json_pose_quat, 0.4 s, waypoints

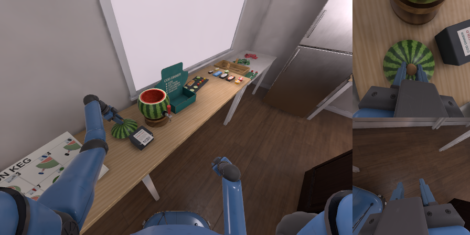R 428 -252 -13, 57 -6 -82, 53 -74 42, 42. L 678 400 93, 15 -39 -91, -93 -37 1, 27. Base. Camera 112 1 712, 70 0 -72, 0 -100 0
{"right": {"position": [0.428, -0.252, -0.013], "rotation": [0.135, 0.892, 0.336, 0.270], "gripper": 0.042}, "left": {"position": [0.678, 0.400, 0.093], "rotation": [0.124, 0.810, -0.545, 0.176], "gripper": 0.027}, "base": [0.000, 0.000, 0.000]}

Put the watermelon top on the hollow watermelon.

{"right": {"position": [0.427, -0.252, -0.013], "rotation": [0.134, 0.892, 0.336, 0.270]}, "left": {"position": [0.719, 0.395, 0.235], "rotation": [0.090, 0.836, -0.503, 0.199], "gripper": 0.014}}
